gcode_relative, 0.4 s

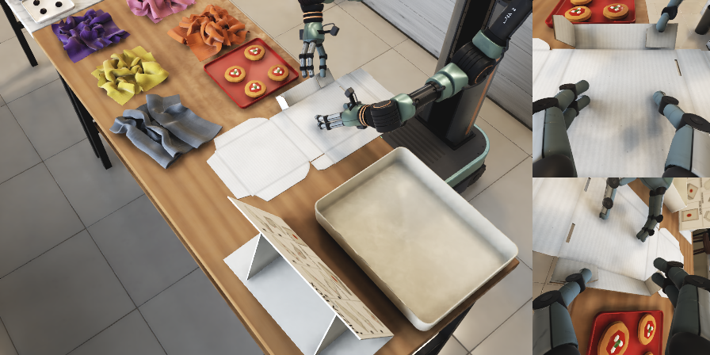R 529 -115 874, 40 62 -68, 75 20 62, 86, tips 0 -51 145, 12 52 147, -12 52 146. L 560 13 821, 6 -78 -63, -100 -1 -8, 90, tips 0 54 145, 12 -52 147, -12 -53 146. Base. Camera 1364 824 2133, -32 -47 -82, -81 59 -3

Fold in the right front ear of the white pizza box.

T1 G91 G1 X-6.6 Y-27.8 Z-2.1 A0.0 B0.9 C-0.2 S88.9
T1 M100 (thumb) 0.0 -1.4 0.0
T2 G91 G1 X0.0 Y0.0 Z0.0 A0.0 B0.0 C0.0 S87.3
